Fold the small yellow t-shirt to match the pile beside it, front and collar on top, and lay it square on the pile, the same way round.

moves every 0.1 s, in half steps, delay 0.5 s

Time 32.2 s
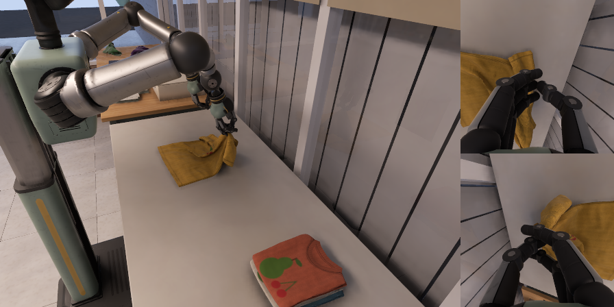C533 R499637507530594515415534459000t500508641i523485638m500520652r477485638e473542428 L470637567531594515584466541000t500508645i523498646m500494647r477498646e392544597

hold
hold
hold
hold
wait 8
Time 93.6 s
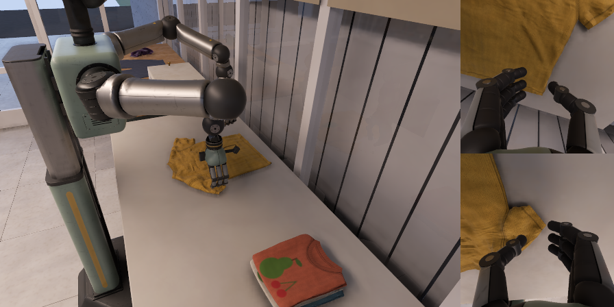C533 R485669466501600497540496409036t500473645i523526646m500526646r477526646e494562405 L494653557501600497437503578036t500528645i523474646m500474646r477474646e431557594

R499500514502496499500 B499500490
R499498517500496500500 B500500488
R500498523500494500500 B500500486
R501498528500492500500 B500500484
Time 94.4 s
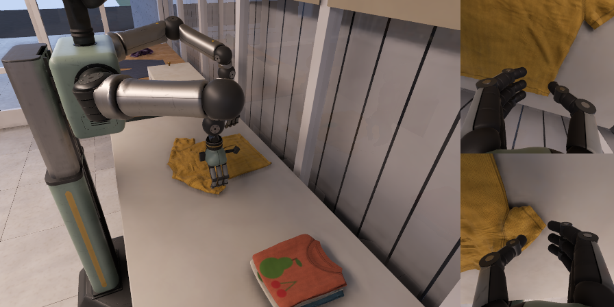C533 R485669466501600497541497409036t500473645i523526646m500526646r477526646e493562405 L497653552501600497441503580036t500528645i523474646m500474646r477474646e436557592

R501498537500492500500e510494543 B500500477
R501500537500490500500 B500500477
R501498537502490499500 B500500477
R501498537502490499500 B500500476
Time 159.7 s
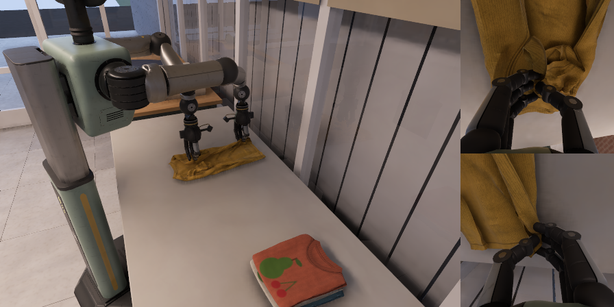C533 R516678559506599487461514591000t500495643i523503644m500513648r477502644e493577503 L461675511507598484540482410000t500505642i523496644m500488647r477496644e420571579

R500496493t500482502i500519502m500509499r500520503 L499498494t500518503i500482503m500490500r500482503
R500496493t500478502i500521502m500513499r500521502 L499498494t500521503i500481502m500486500r500481502
R500498493t500482502r500515501 L501498494t500517502
R499498494 L501498494i500493500
R499498494 L500498496t500505500
R499496494t500498500 L500498496
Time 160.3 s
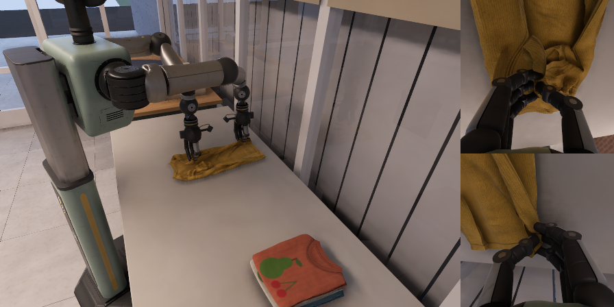C533 R516678558506599487461514591002t500493643i523508645m500513647r477508645e493576502 L461675511507598484540482410003t500508643i523491645m500487646r477490645e421571579

R500496493 L500496496
R500498493 L500496496
R500498493 L500498496
L499498494
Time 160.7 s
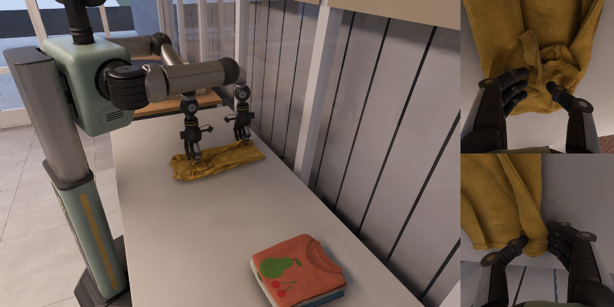C533 R516678557506599487461514591034t500474645i523526647m500525647r477525647e494576501 L462675509507598484540482410034t500526645i523475647m500474647r477475647e421571578

R500496496 L499498494
R499496494 L500498496
L501498497
L499498498
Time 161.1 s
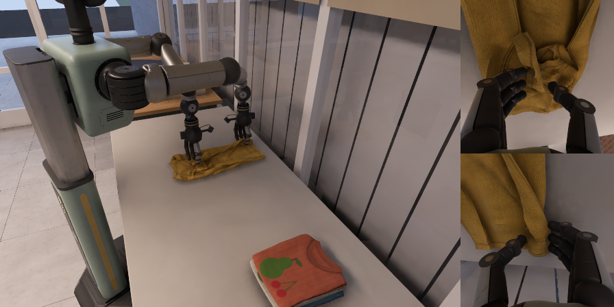C533 R517678556506599487461514591036t500472645i523526647m500526647r477526647e495576500 L462675508507598484540482410036t500528645i523474647m500474647r477474647e422571577

hold
hold
hold
R499498494 L502498496
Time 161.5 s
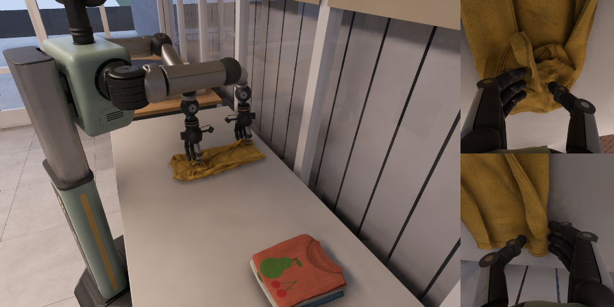C533 R517678555506599487461514591036t500472645i523526647m500526647r477526647e496576499 L462675507507598484540482410036t500528645i523474647m500474647r477474647e422571576

R501498490 L505498492
R503498489 L508500490
R502498487 L508500490
R502498487 L506498491
R503496489 L506498491
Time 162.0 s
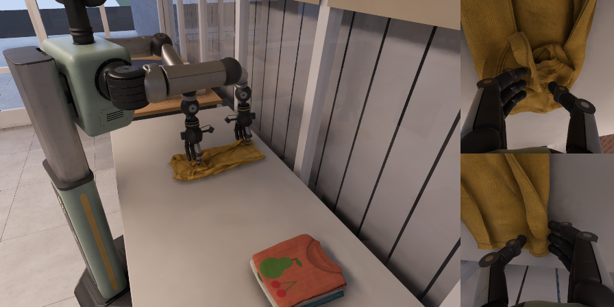C533 R517678554506599487461514591036t500472645i523526647m500526647r477526647e496576499 L463675507507598484540482410036t500528645i523474647m500474647r477474647e422571576

R503496489 L506498491
R503498489 L506498491
R501498490 L509498492
R500498488 L509500492
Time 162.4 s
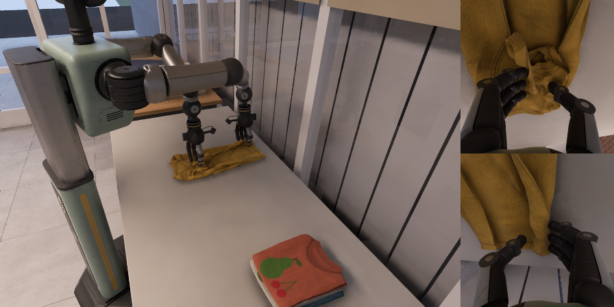C533 R518678552506599487461514591036t500472645i523526647m500526647r477526647e498575496 L465675505507598484540482410036t500528645i523474647m500474647r477474647e424571574

R502498487 L506500491
R503496489 L506498491
R501496490 L506498491
R501498490 L506498491
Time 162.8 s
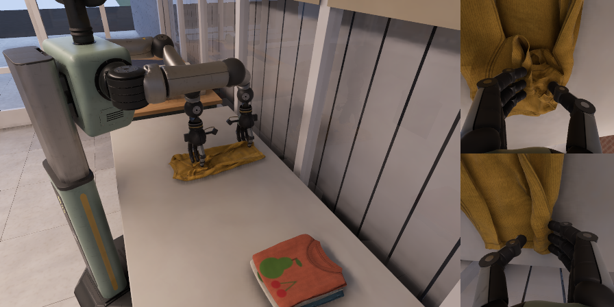C533 R519677550506599487461514591036t500472645i523526647m500526647r477526647e499575494 L467675503507598484540482410036t500528645i523474647m500474647r477474647e425572571

R503498489 L509498492
R503496489 L507498493
L502500496
L499498498
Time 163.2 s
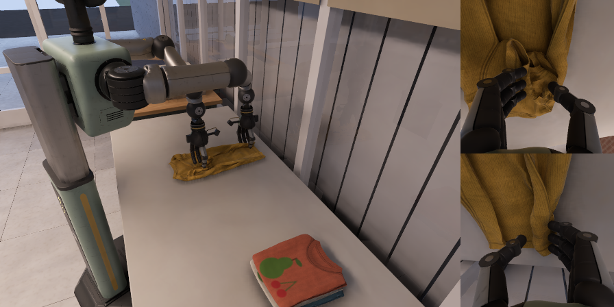C533 R520677547506599487461514591036t500472645i523526647m500526647r477526647e500574492 L469675501507598484540482410036t500528645i523474647m500474647r477474647e426572569

L497498499
R497498499
hold
hold
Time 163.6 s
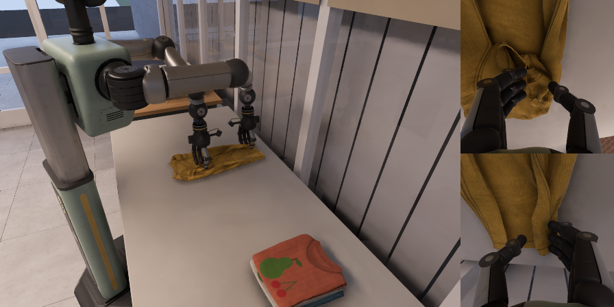C533 R521677545506599487461514591036t500472645i523526647m500526647r477526647e501574490 L471675500507598484540482410036t500528645i523474647m500474647r477474647e427572567

R497496499t500498500i500502500m500502500r500502500 L498494501t500502500i500498500m500498500r500498500
R496490500 L498490501
R495482503e495484510 L497484499
R495476503e494474513 L497478499
R496470505e493472511 L497470499
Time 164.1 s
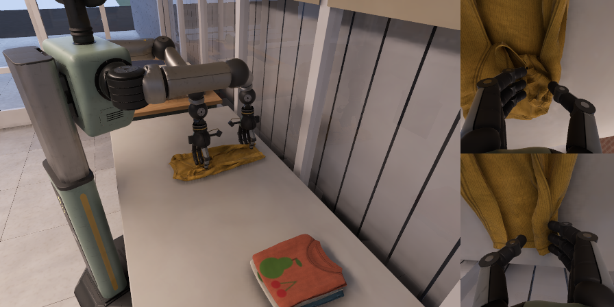C533 R521677546506599487461514591036t500472645i523526647m500526647r477526647e501574490 L471675500507598484540482410036t500528645i523474647m500474647r477474647e427572567

R495468503 L496468500
R496468500 L496468500500496500500
R496470500501498502500 L497470502503490501500
R494474499501496502500 L494474506504482502500
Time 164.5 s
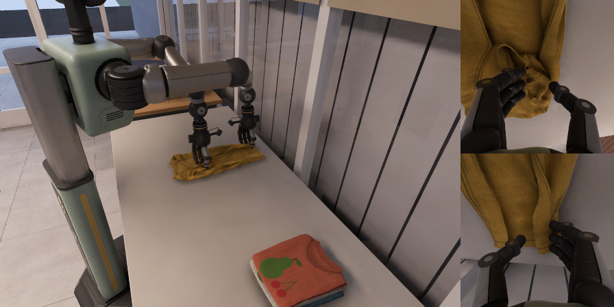C533 R521675546506599487461514591039t500471645i523528647m500528647r477528647e501570491 L471672500507598484540482410039t500529645i523472647m500472647r477472647e427569567

R494474499504494502500 L490476511502476503500
R493476497504494502500 L483476518503476505500
R495478496504494502500 L480476524505476504500
R495478496504494502500 L474478530505474504500
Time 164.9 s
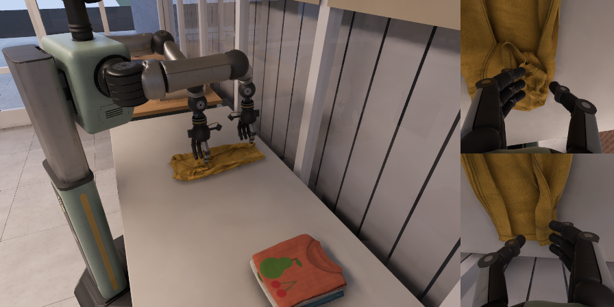C533 R521669546506599487461514591039t500471645i523528647m500528647r477528647e501566490 L471666500508598484542482411040t500529645i523472647m500472647r477472647e426566567

R494478494504494502500 L470480535505474504500
R491478494504494502500 L467480541505474504500
R493480493504496502500 L463482546505476504500
R493482493504496502500 L459482551503476505500e473470536
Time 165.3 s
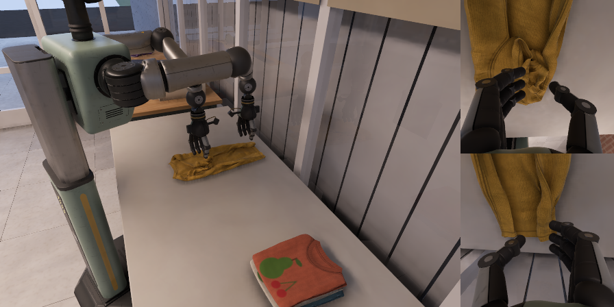C533 R520664546505599490456511589039t500471645i523528647m500528647r477528647e503563486 L469661503507599488556486419040t500530645i523472647m500472647r477472647e425563570

R493486493504494502500e501490486 L455484556503476505500e467462539
R494486490504494502500 L450486561505476504500e465478543
R494484490504494502500 L448488565505476504500e462488549
R492490486504494502500 L446492568503476505500e458486547
